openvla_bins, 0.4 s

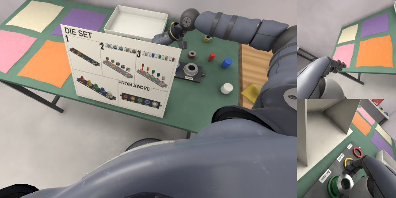R 47 -205 662, 0 41 91, -99 -10 5, 40, tips 15 20 124, 23 75 126, 6 75 125, -10 43 56, -22 42 51. L -547 -58 292, 0 41 91, 34 86 -38, 96, tips 15 12 123, 21 -106 124, 4 -106 125, -13 -107 122, -28 -104 102. Base. Head -20 66. Camera 575, 0 -41 -91

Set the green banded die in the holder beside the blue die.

128 131 135 128 128 128 68 128 128 128 128 128 128 128 128 128 128 128 128 128 128 128 128 128 128 128 128 128 255 128 128 128 128 128 128 128 128 128 128 128 128 128 128 128 128 128 128 128 128
